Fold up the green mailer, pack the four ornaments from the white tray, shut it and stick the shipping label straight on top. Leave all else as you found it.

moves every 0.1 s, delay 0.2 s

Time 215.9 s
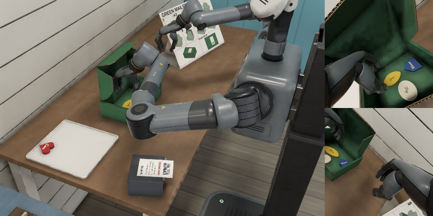C536 R505680611495600501403495523031t517523623i526570624m506571625r485571621e621635616 L465695549504600498592496462050t517487624i527420624m506420625r484420621e485658450

L519500454495489493500
L512501452495487494500e503498468
L500501451496486496500
L488501452496485498500
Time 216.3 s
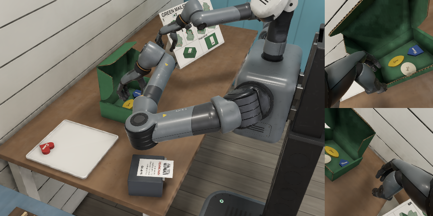C536 R505680611495600501403495523031t517523623i526570624m506571625r485571621e621635616 L473692531514599494596485476050t517487624i527420624m506420625r484420621e486658439

L480502453496484499500
L474501455497485500500
L467501462498486502500
L460501470499488503500
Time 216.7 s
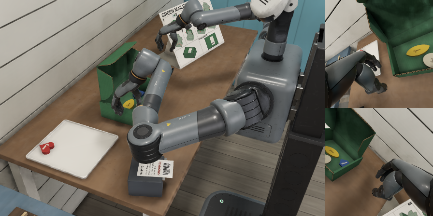C536 R505680611495600501403495523031t517523623i526570624m506571625r485571621e621635616 L468692510517598494598483499050t517487624i527420624m506420625r484420621e488657424

L455502478500490503500e503493491
L452502483500491504500
L451501485500492504500
L452501486501492504500
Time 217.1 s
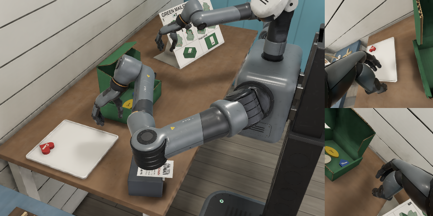C536 R505680611495600501403495523031t517523623i526570624m506571625r485571621e621635616 L450693498515599496598486516050t517487624i527420624m506420625r484420621e491655416

L452501486501492504500
L451502486501492505500
L451502486501492505500
L452502486500492504500
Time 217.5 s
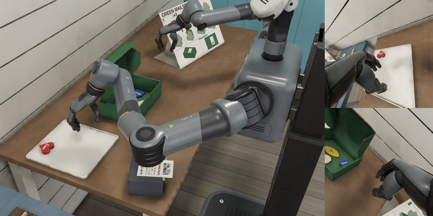C536 R505680611495600501403495523031t517523623i526570624m506571625r485571621e621635616 L428693492510599498596491528050t517487624i527420624m506420625r484420621e490654418

L452502486500492504500e494496517
L453501486501492505500
L462500489501493505500
L472501492500495504500
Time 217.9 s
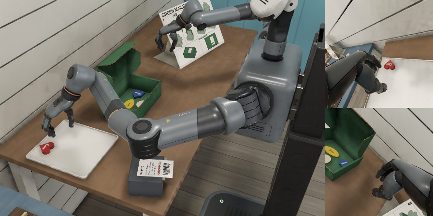C536 R505680611495600501403495523031t517523623i526570624m506571625r485571621e621635616 L407694486505600500592495540050t517487624i527420624m506420625r484420621e488653425

L485501496
hold
hold
hold
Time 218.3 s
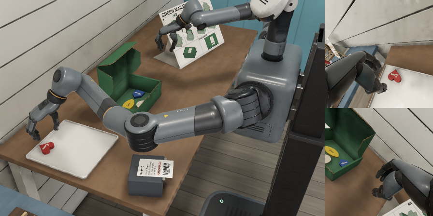C536 R505680611495600501403495523031t517523623i526570624m506571625r485571621e621635616 L397695483502600500589498545050t517487624i527420624m506420625r484420621e486653432

hold
L499500500
L498506502500499500500t500505500i501495500m500495500r500494500
L496517504501497500500
L494529506500496500500m500495500
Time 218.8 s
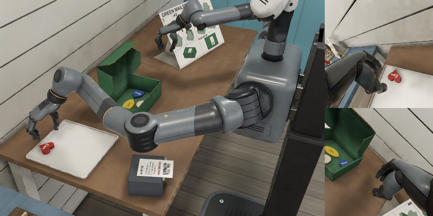C536 R505680611495600501403495523031t517523623i526570624m506571625r485571621e621635616 L397695483501600500589499545050t517487624i527420624m506420625r484420621e486653432

L493536506500495500500m500498500
L494534506500495500500
L497526503
L499520501500499501500
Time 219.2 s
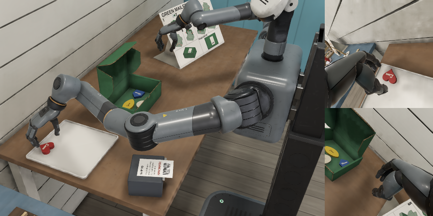C536 R505680611495600501403495523031t517523623i526570624m506571625r485571621e621635616 L394706485502600501587498550060t517491624i527415624m506415625r484414621e486658438

L500518499
L500514500
hold
hold
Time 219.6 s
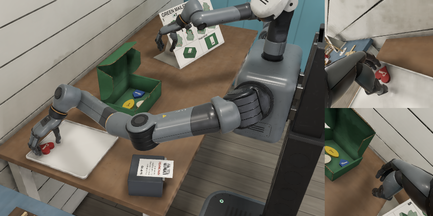C536 R505680611495600501403495523031t517523623i526570624m506571625r485571621e621635616 L393716486501600501585498553060t517492624i527415624m506415625r484414621e486662442

hold
L500500500
Lt500495500i499506500m500505500r501505500
hold
Lm500505500r500505500
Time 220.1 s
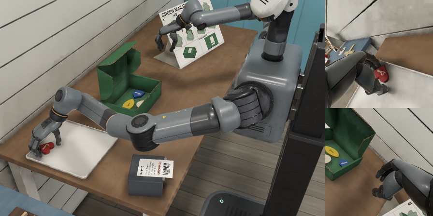C536 R505680611495600501403495523031t517523623i526570624m506571625r485571621e621635616 L393717486501600501585498553060t517492624i527415624m506415624r484414621e486663442

Lt500496500i500505500m500505500r500505500
Lt500496500i500505500m500505500r500505500
Lm500505500r500505500
Lt500501500i500499500m500505500r500505500
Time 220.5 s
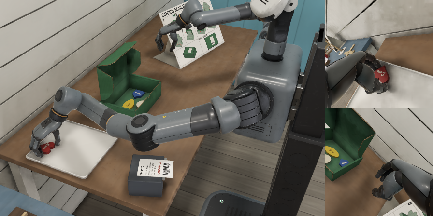C536 R505680611495600501403495523031t517523623i526570624m506571625r485571621e621635616 L393717486501600501585498553049t517487624i526421624m506420625r484420621e486663442

Lt501497500i500501500m500501500r500505500
Lt501492499i500504500m500501500r500505500
Lt501486498i499508499m500502499
Lt501486498i499508499m500504499r500503500
